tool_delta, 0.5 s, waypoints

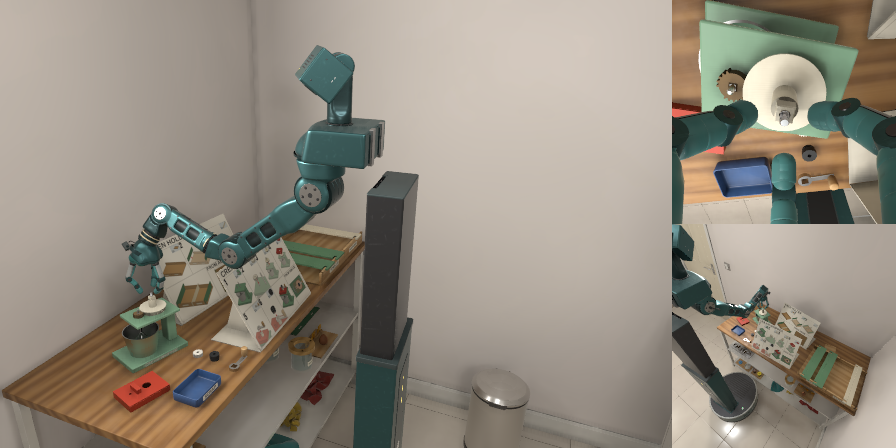R -571 792 1426, 0 100 0, 87 0 49, 40, tips 0 -29 153, 24 14 152, -24 14 152. Base. Camera 1861, 1 37 93, 100 -2 0

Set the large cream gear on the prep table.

R501500518500500500501t500501500i500500501m499500501 B500500500
